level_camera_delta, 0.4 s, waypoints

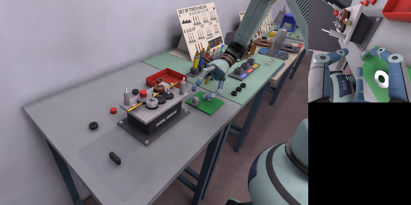R 194 394 638, -67 47 -57, 36 88 31, 62, tips 0 -39 147, 33 19 146, -33 19 147. Base. Camera 467, 2 59 81, 100 -3 0

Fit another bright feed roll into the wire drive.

R482526481500500501501t500500500i501500501m500500500 B500500500
